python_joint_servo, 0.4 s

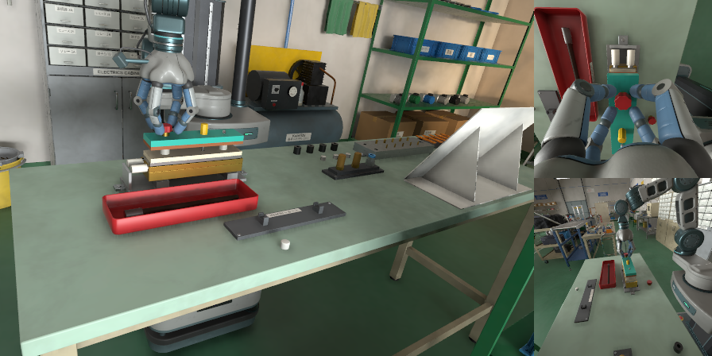R joints 88 -75 8 106 0 66 -152, 403 -247 148, -1 0 -100, -75 66 0, 39, tips 0 -29 158, 29 0 157, 0 29 158, -29 0 158. Torso joints 528. Base. Camera 1212 -486 404, -77 50 -40, 49 86 14
arm.servo_j([1.536, -1.302, 0.141, 1.853, 0.002, 1.154, -2.660])
arm.gripper.move(0.039)
arm.move_thumb(0.000, -0.029, 0.158)
arm.move_index(0.029, 0.000, 0.157)
arm.move_middle(0.000, 0.029, 0.158)
arm.move_ring(-0.029, 0.000, 0.158)
torso.move(0.528)
base.move(0.000, 0.000, 0.000)

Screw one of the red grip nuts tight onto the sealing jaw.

arm.servo_j([1.541, -1.310, 0.135, 1.859, 0.006, 1.144, -2.875])
